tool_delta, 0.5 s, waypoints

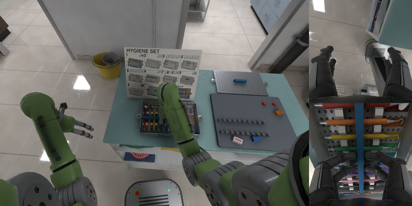R 55 750 376, -1 100 2, 3 -2 100, 18, tips 18 -17 130, 18 17 130, -18 18 130, -18 -17 130. L -367 648 245, 0 100 0, 100 0 10, 126, tips 18 74 147, 18 -74 147, -18 -74 147, -18 74 147. Base. Head -6 57. Camera 1635, 0 84 54, 100 0 0

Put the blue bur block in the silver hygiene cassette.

R493502471500500498501t500499501i500500500m500500501r500499501 L500500500 B500500500
